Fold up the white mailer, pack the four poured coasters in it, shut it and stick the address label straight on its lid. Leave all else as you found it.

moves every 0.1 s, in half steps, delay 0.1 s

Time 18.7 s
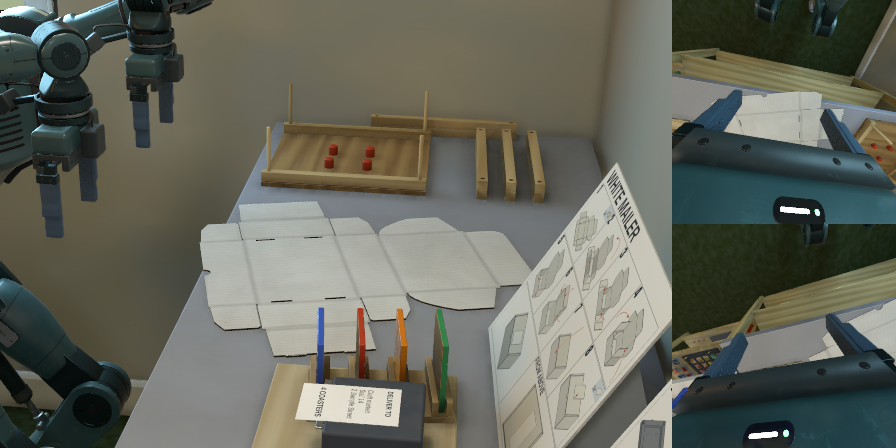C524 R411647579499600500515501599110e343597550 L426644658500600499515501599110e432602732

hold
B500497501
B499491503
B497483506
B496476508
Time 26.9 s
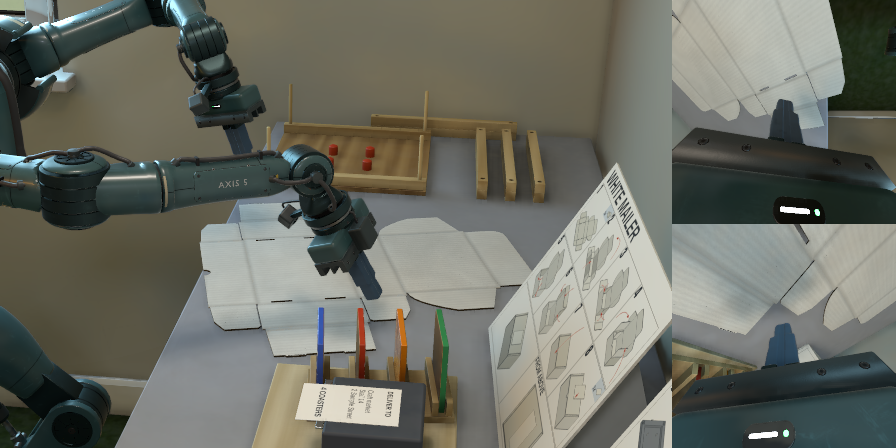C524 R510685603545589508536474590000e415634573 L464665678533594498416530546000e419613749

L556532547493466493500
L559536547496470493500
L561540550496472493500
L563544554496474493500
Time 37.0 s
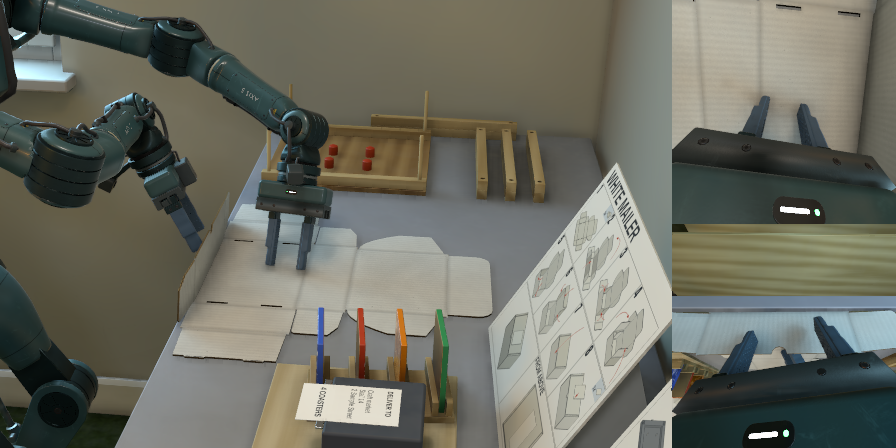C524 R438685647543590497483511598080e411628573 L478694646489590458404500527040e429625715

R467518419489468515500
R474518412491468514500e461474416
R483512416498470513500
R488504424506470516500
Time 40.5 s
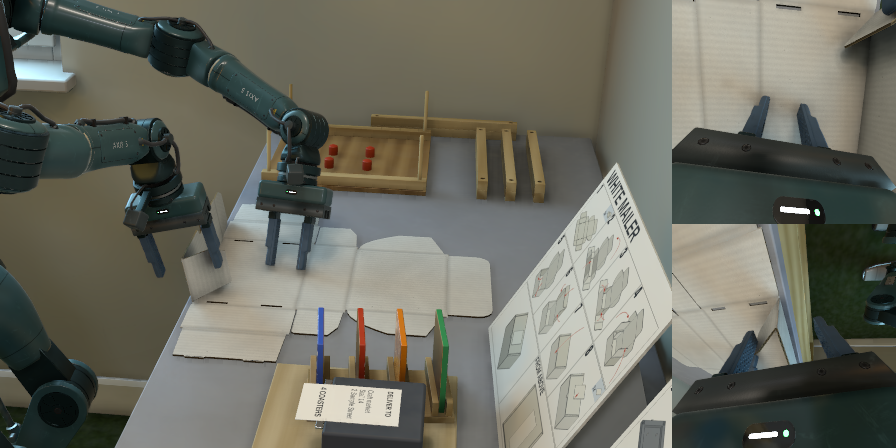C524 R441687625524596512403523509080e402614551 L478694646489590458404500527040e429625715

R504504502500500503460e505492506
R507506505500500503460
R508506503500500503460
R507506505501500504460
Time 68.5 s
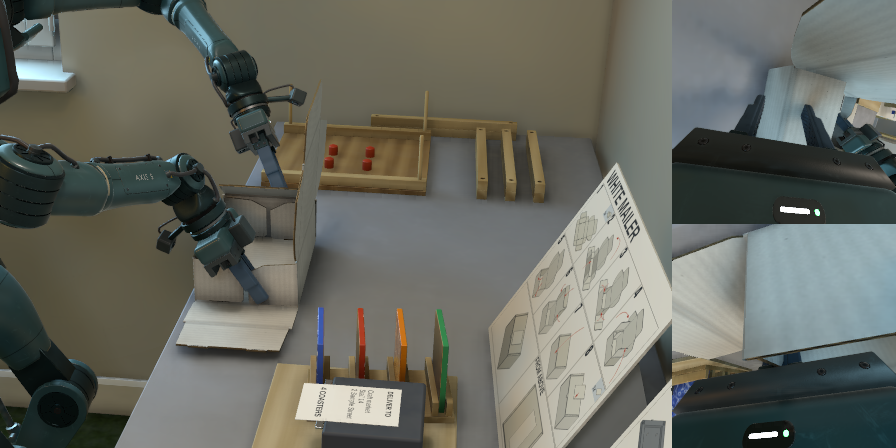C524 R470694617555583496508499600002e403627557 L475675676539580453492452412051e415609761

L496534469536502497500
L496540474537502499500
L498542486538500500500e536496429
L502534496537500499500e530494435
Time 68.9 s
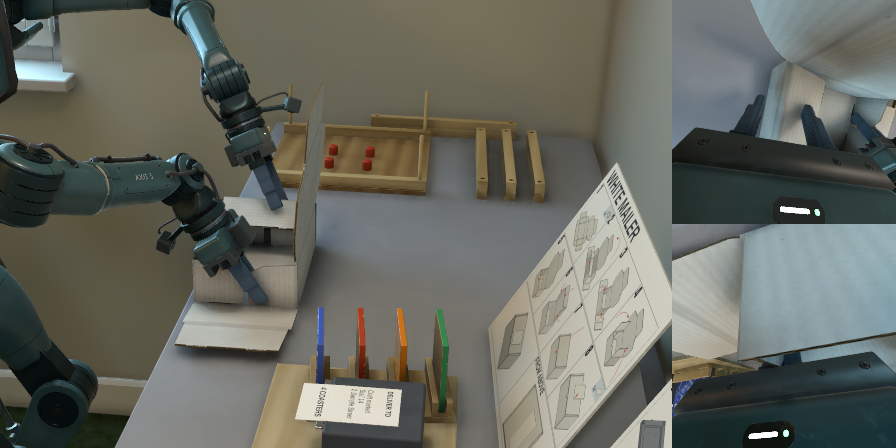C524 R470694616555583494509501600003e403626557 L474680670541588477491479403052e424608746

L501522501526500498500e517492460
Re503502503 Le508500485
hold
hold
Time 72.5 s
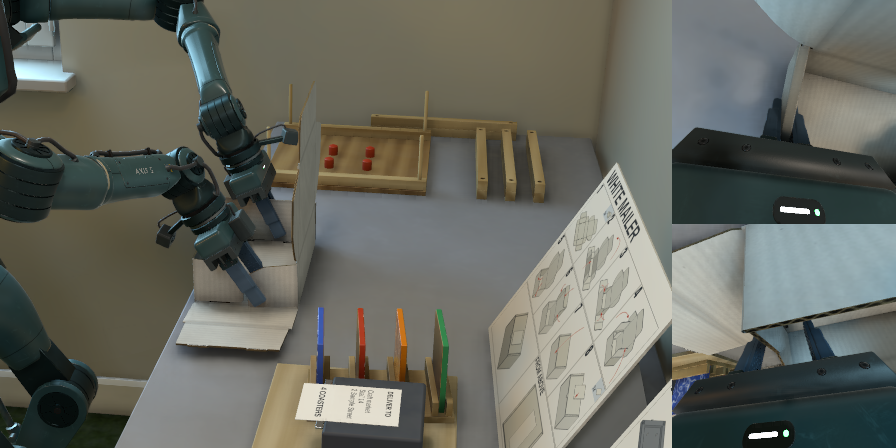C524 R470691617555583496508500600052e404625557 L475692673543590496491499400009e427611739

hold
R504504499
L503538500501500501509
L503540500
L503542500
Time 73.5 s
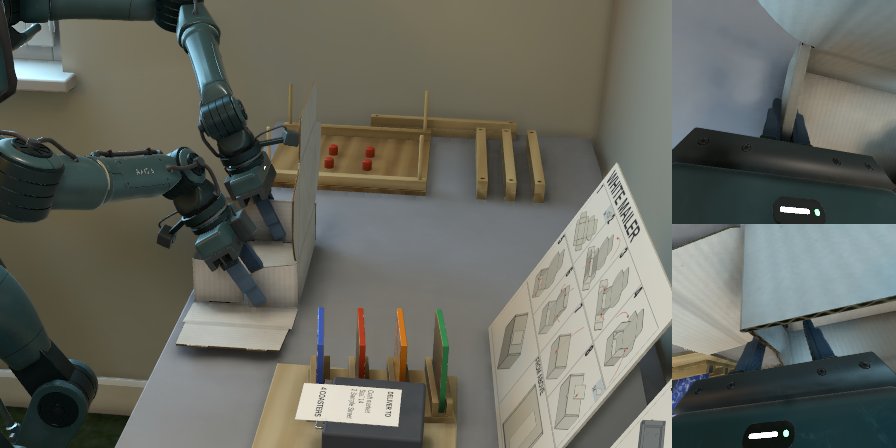C524 R470691617555583496508500600052e404625557 L475692673542591496491499400009e427612739

R500470533 L503510500e502498496
R506476557 L503504500500500500500e500498500
R515492570 L501502501500500500500e500500500
R531498569 L501500501e500498500
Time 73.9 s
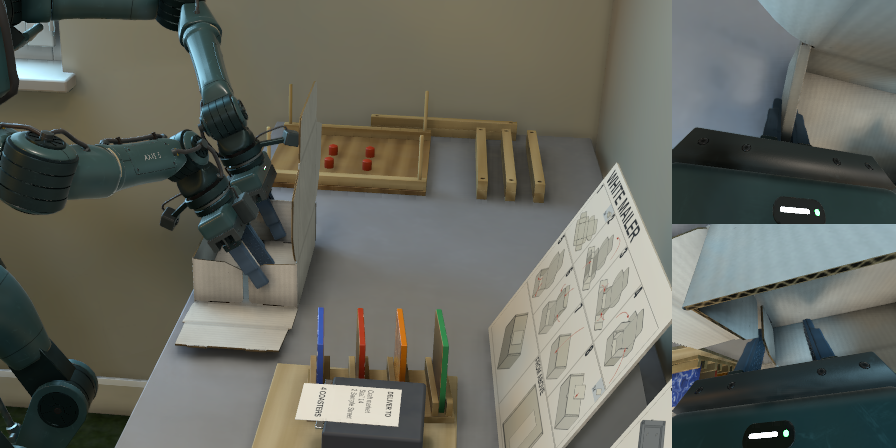C524 R471687627555584495508500600052e408624565 L475692673542591495491499400008e427611739

R544498560
R550500541
R548502524
R531502510
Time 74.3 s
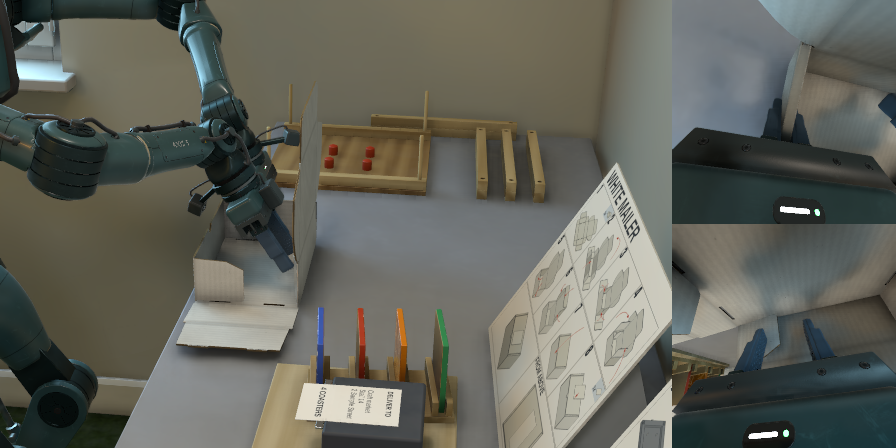C524 R481687637554584495508500600052e413625577 L475692674542591496493499400008e427611739

R514498501 L496502496
hold
R506500497
R506500497
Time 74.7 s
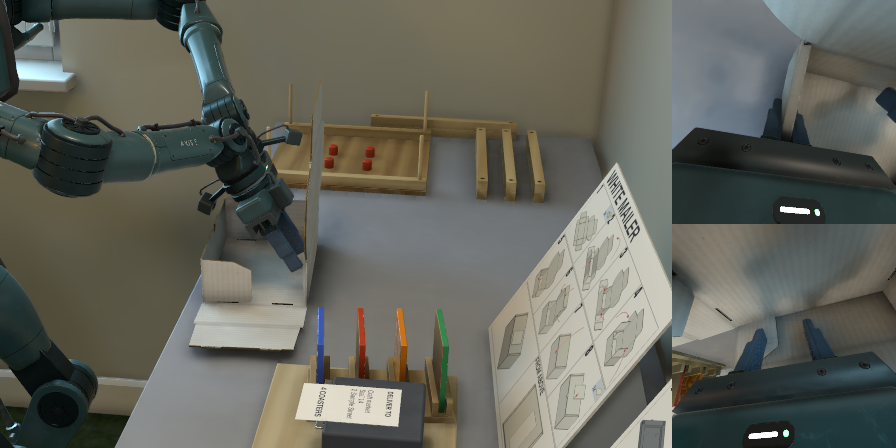C524 R483687637554584495509500600052e414625578 L476692674543590497495499400008e427611739

R504500496
hold
R503500494
R505500493
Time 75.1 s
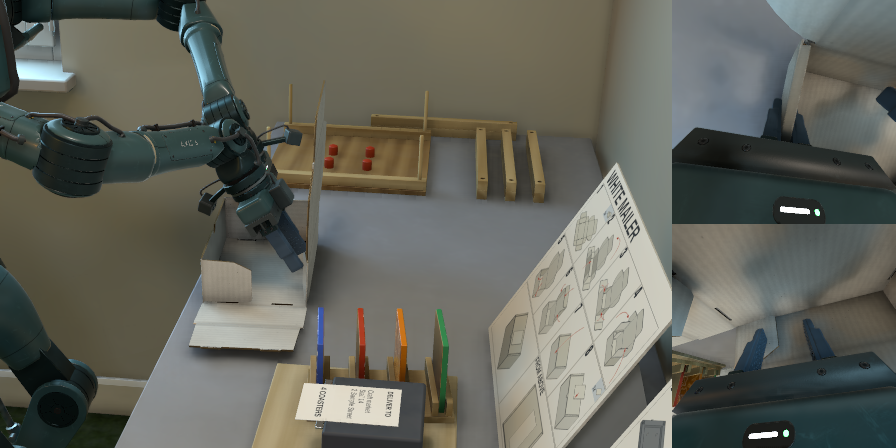C524 R483687637554584495508500600052e414625578 L476692674542591497495499400008e427611738

R503500492
R505500490
R499498490
R474496489e494492476
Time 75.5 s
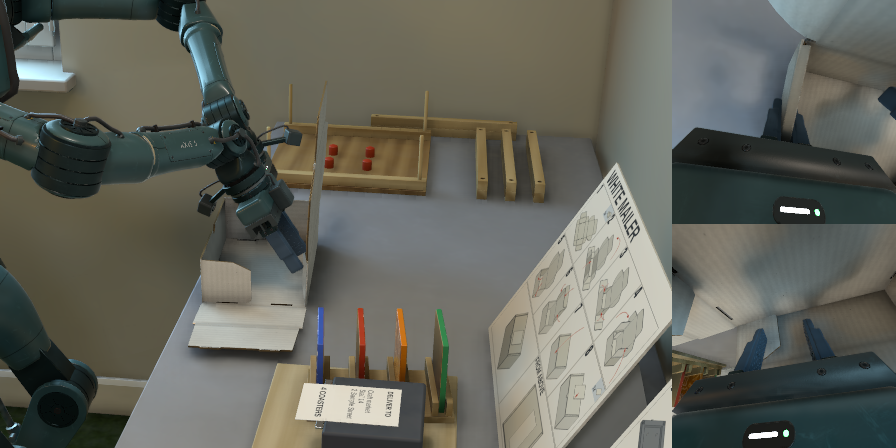C524 R483687636554584495508500600052e413625577 L476692674542591497494499400008e427611738

R448496482
R441498456
R452498433
R471484426
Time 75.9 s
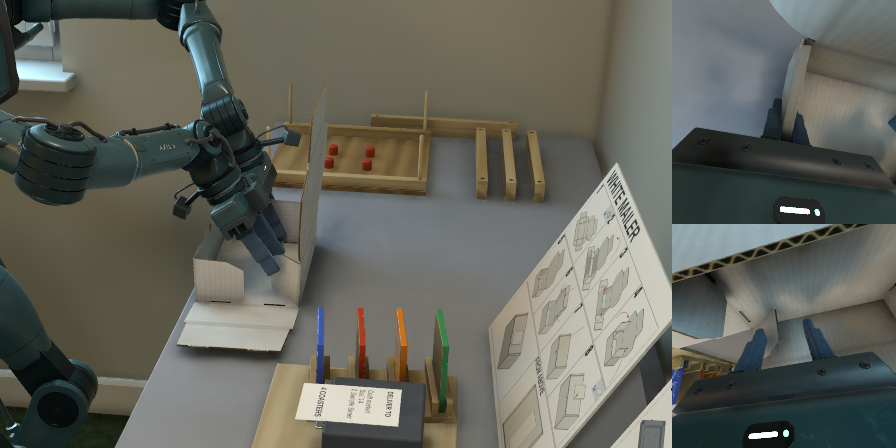C524 R473686630555583496508500600052e410624569 L475692673542591495491499400008e427611739

R483466434e472472439
R485452448504500502500e473468446
R479450457510500502500e466472445
R478466452518500499500e452484438
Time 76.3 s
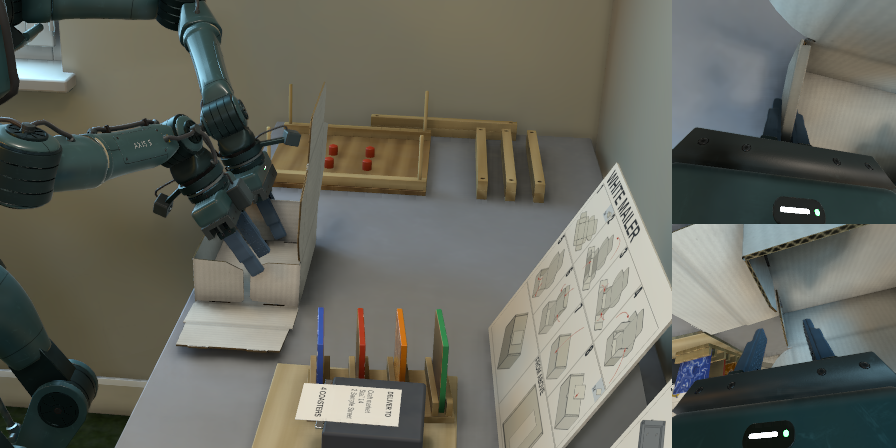C524 R468678617554584498508498600052e404619555 L475692673542591495491499400008e427611739

R482484438523500498500e434492428
R481496423526500498500e421492426 L499500499497500500500
R482498411527500500500 L500500497494500500500
R482500403525500501500 L500500497490500501500
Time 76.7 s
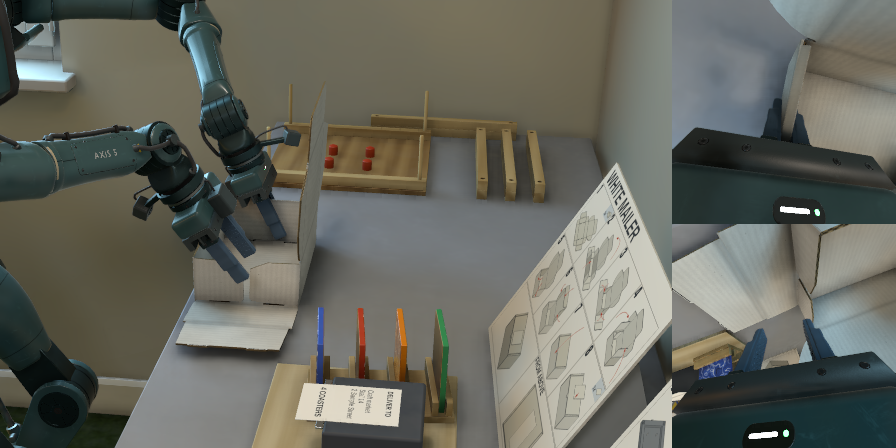C524 R463675600555582514508478597052e385616536 L475692673542591494491497400008e427611740

R484502399524500500500 L500500497484500501500
R486504396521500500500 L500500500477500502500
R488506397518500499500 L500502503474500502500
R491506416516500499500 L501502504476500503500
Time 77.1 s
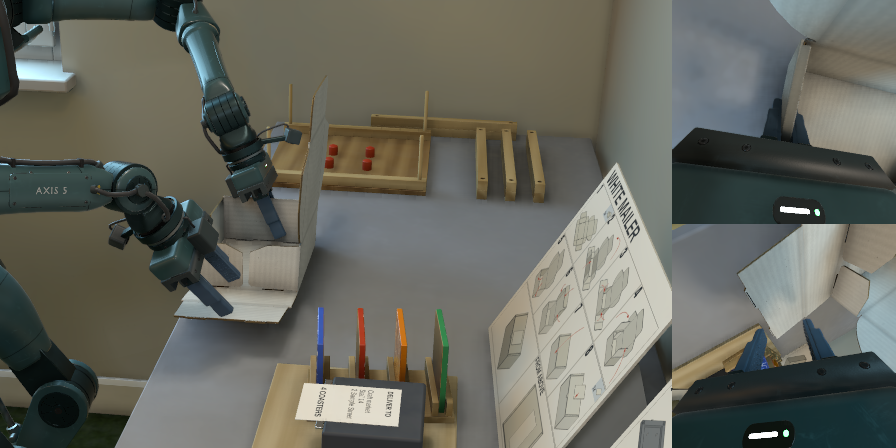C524 R460676578554579528508462592052e367614527 L475692673541589480491482402008e424613746

R496506442510500499500 L500502503477500502500
R499504472 L500502506479500500500e485504528
L500502506480500502500
R500500500500500500500 L501502504487500501500
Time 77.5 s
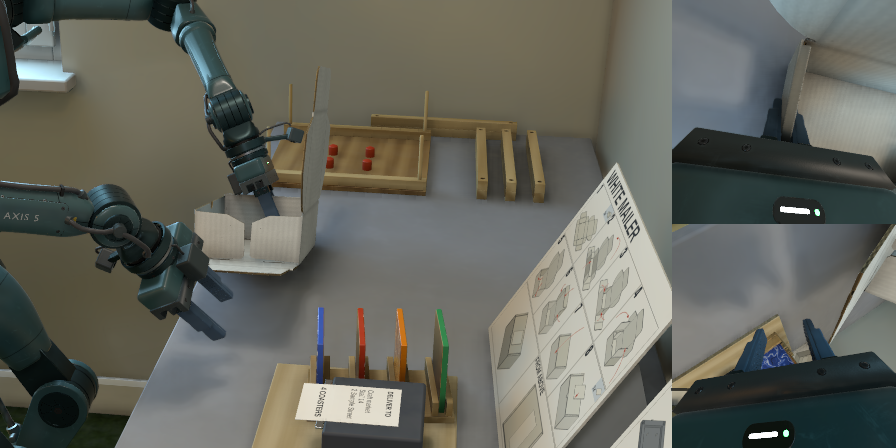C524 R459676570555577532508457590052e362613525 L475692674539585466491467406008e420614753

hold
hold
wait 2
R499500501
R497500503
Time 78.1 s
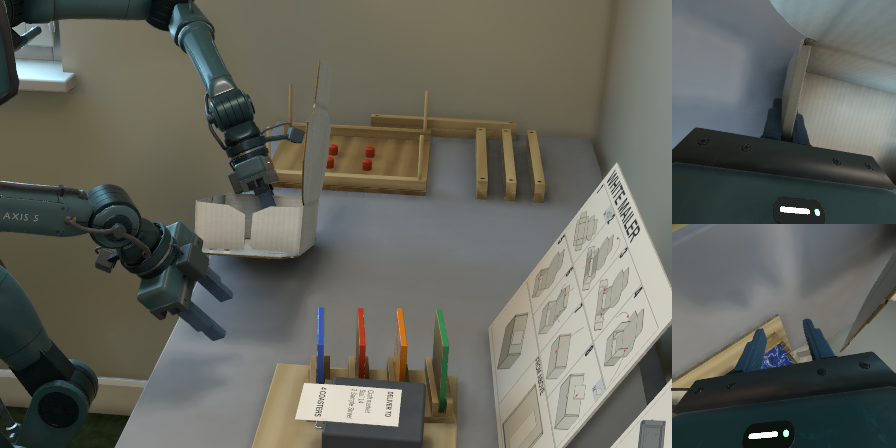C524 R459676570555577532508457590052e362613525 L475692674539585464491465407008e420614753

hold
R499500501
hold
hold
R500508527
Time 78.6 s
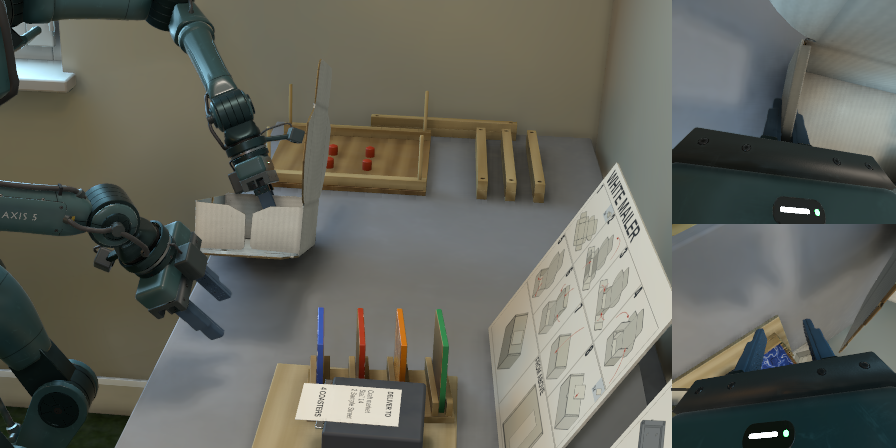C524 R459676571555577532508457590052e362613525 L475692674539585464491465407008e420614753

R501510548501502501500 L500502500503500500500
R501494543503502500500e514496503 L500502497507500499500
R502474523507500499500 L500502497513500499500
R505470523510500499500 L500502497517500498500
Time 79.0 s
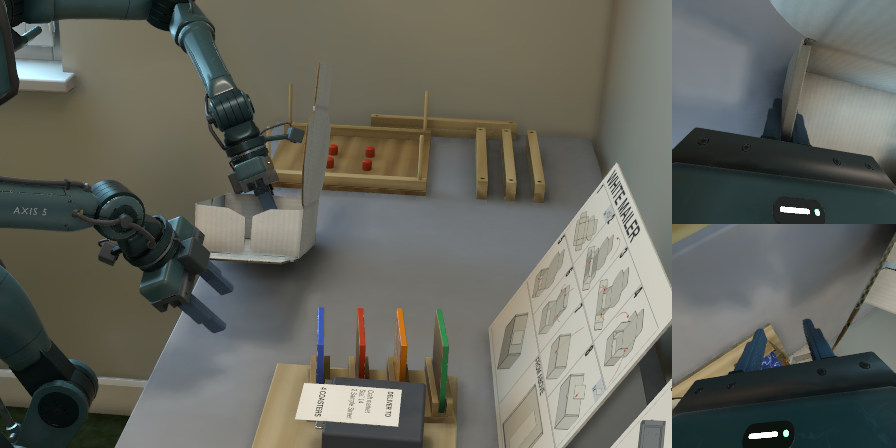C524 R459676578555577533509456589052e365613526 L475692674540586468491469405008e421614751

R511478533510500499500 L500502497521500497500
R517488552513500499500 L502502496524500497500
R524496568514500498500 L500502494526502496500
R523504576513500499500 L500502494524502497500
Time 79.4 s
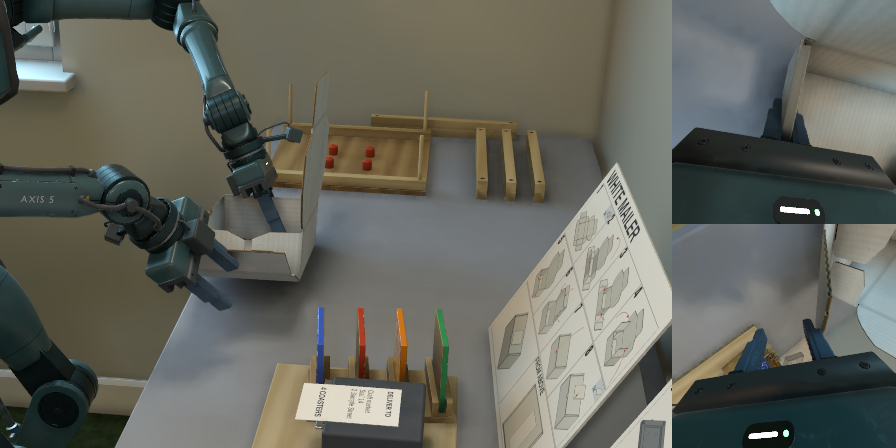C524 R461672587555573539509448585052e370615528 L475692674541590483492485402008e425612745

R522506577510500499500 L500502497519500497500
R519508577507500499500e548514526 L500502497511500498500
R516510577e547514528 L502500496507502499500
R512508570499500501500e545514529
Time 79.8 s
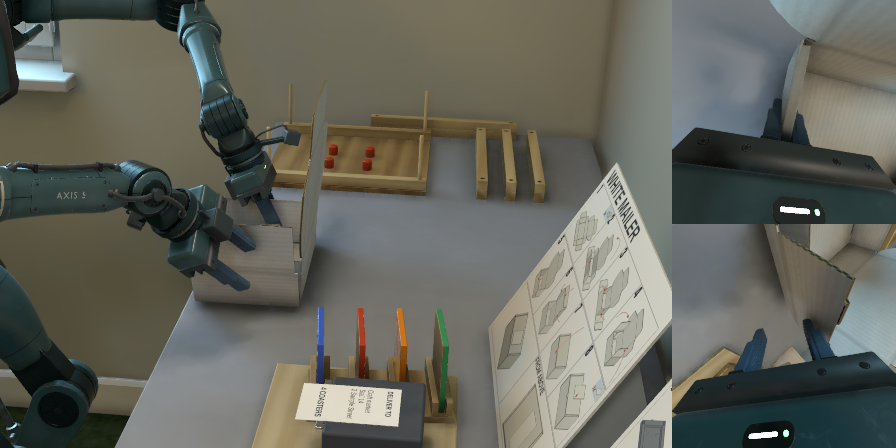C524 R466673604556570544508443582052e380618533 L475692673542591495492499400008e427611739

R507508561493500501500e543512529 L500502497
R505512553486500502500
R505522547479500503500
R502528538471498504500 L500500497501502499500
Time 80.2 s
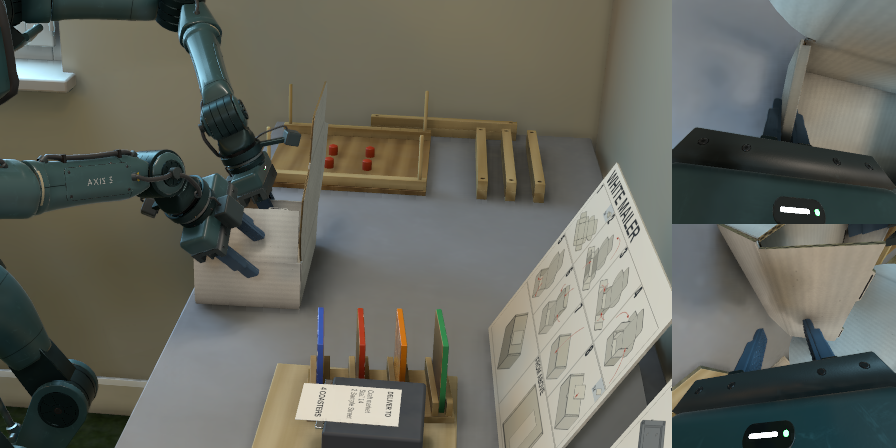C524 R467675616555574538509449586052e390621540 L475692673542591495492498400008e427611740

R501530531466498504500
R500530521463500504500
R499530511463500504500
R498528504463500504500 L499500496
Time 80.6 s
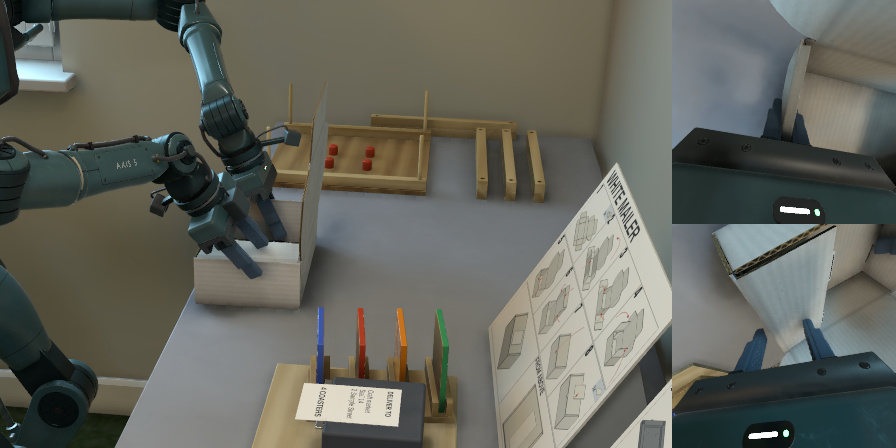C524 R468681621554582518510472596052e399621550 L475692674542591495491499400008e427611739

R499524501464500505500
R499516499477500505500
hold
R499504496
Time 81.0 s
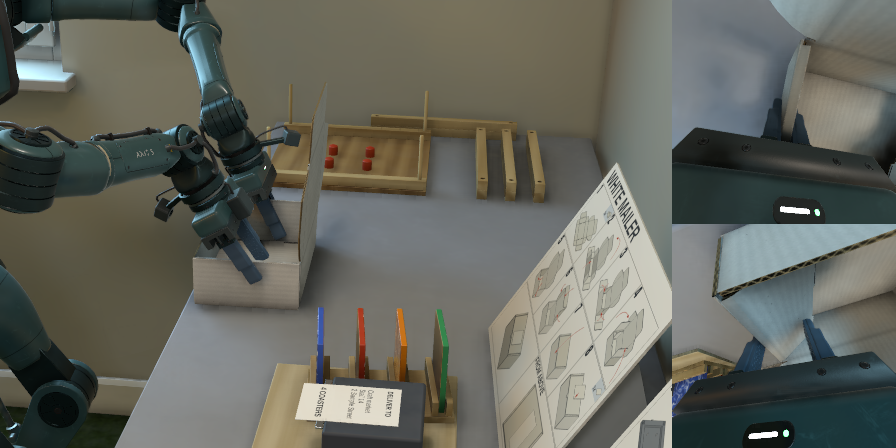C524 R468685622552585502510492599052e404621556 L475692673542591495491499400008e427611739

R500504497
R500504497499500501480
R502514496493500501500
R502530496487498501500e512502519
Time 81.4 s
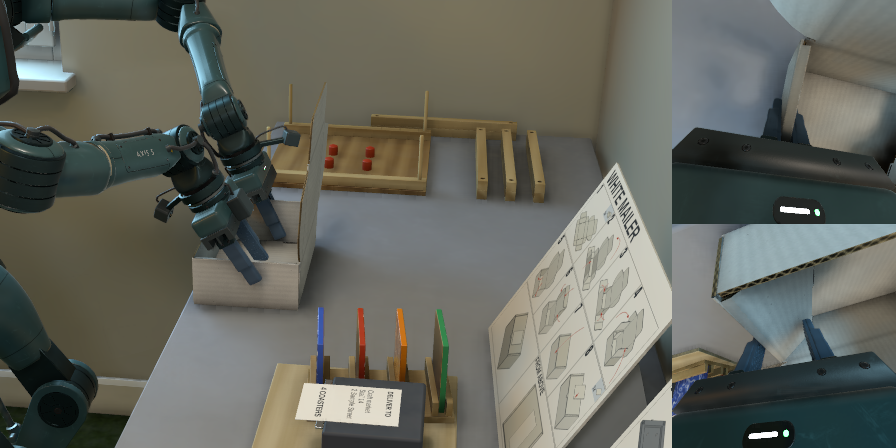C524 R468685621552585500510493599043e404621557 L475692673542591495491499400008e427611739

R503544500489498502500
R501556504
R500548503
R497530503
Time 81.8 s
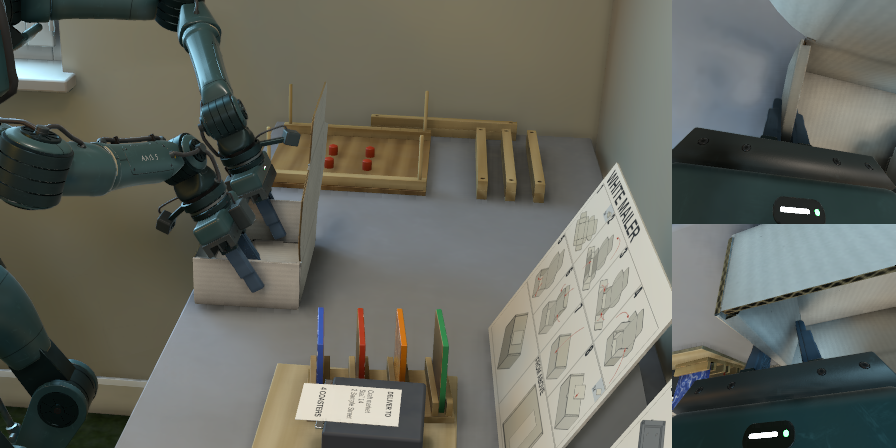C524 R468691620552585494510501600033e406623559 L475692673542591495491499400008e427611739

hold
hold
R497508497501500501490
R496506490501500501490
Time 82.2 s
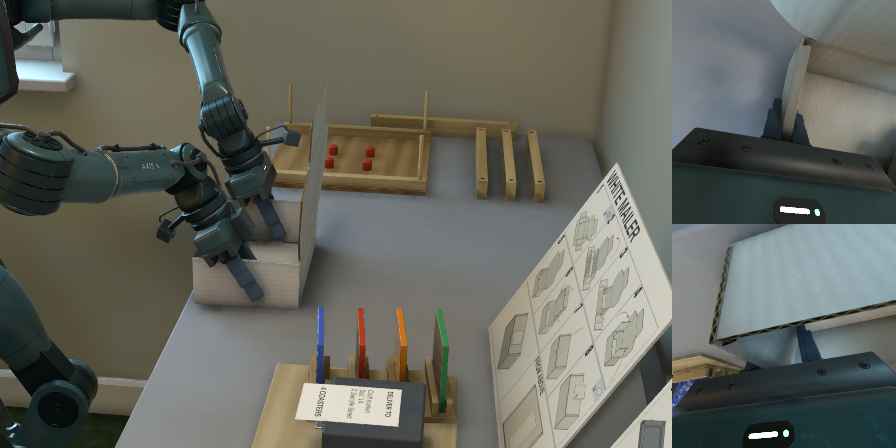C524 R468692619552585494510501600031e406623559 L475692673542591495491499400008e427611739

R496504484503500500490
R497502481499500501490
R498502486497500503490
R499504490494498503490
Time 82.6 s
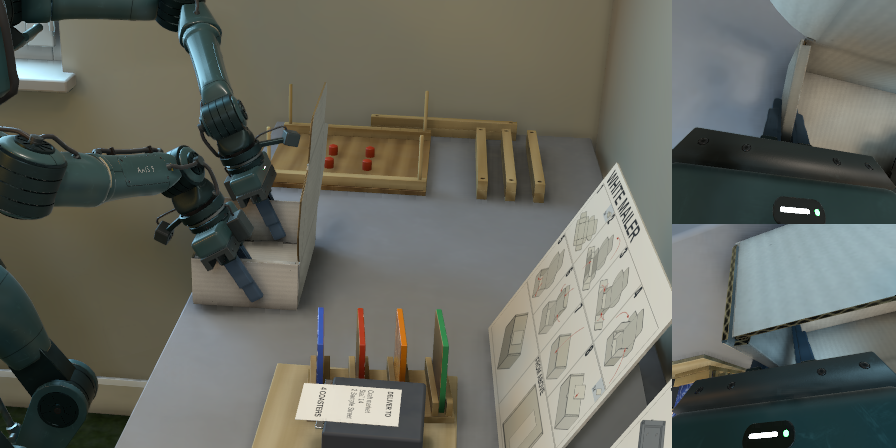C524 R468692618552585497510497599022e404624557 L475692673542591495491498400008e427611739

R498504491494500503490
R499504493493500501490
R499506493491498502491
R500506494491498502491
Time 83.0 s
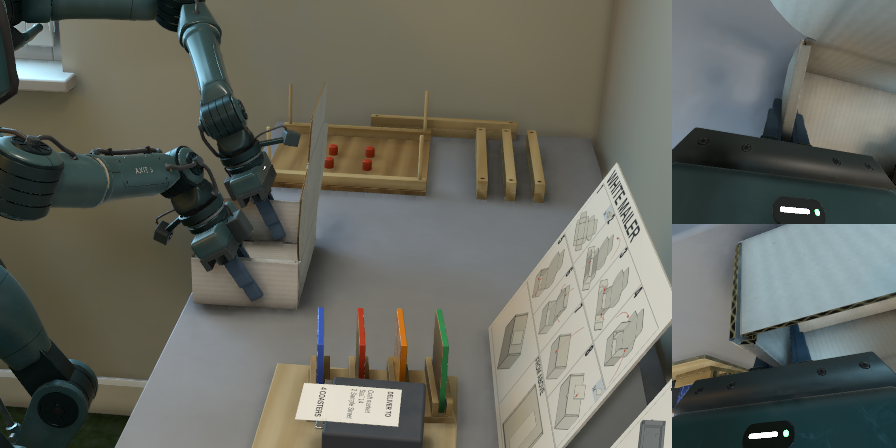C524 R468692617552585498510496599017e403623556 L475692673542591495491498400008e427611739

R497506494491500502492
R497506494491500502492
hold
R499504493
R498504489
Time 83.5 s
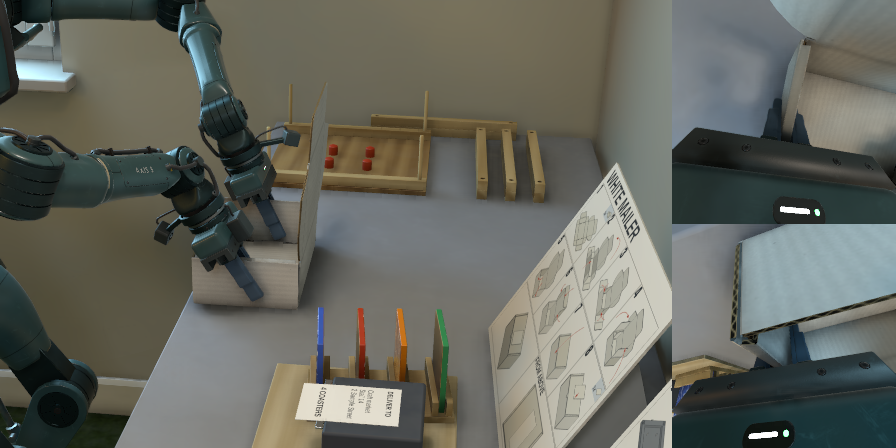C524 R468692617552585498510496599017e403624556 L475692673542591495491498400008e427611739

R498504486
R498504486
hold
hold
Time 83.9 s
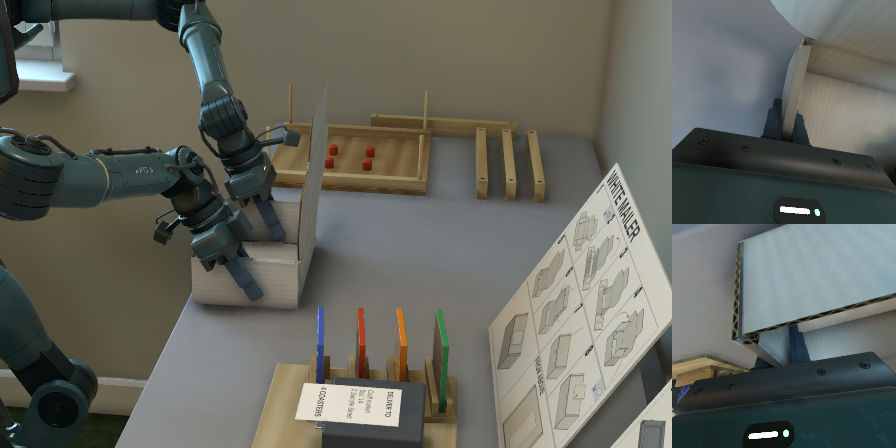C524 R468691617552585498510496599016e403623556 L475692672542591494491498400008e427611739

hold
R498504483
R498504480
R498506480
R499506482494500503500
